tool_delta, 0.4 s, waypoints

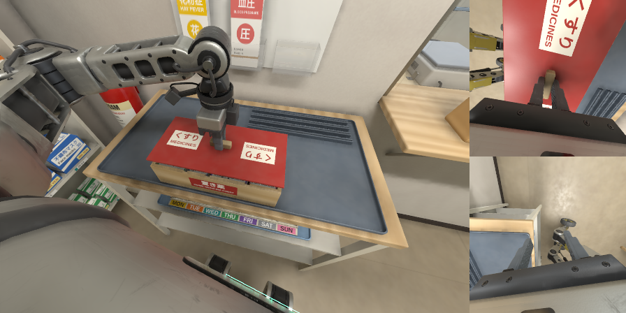R 419 255 14, 1 100 0, 3 0 -100, 62. L -37 321 300, 0 100 0, 23 0 97, 15. Base. Head 23 52. Camera 451, 0 79 62, 100 0 0

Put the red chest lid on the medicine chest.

R500500500 L499500508500500500485 B500500500
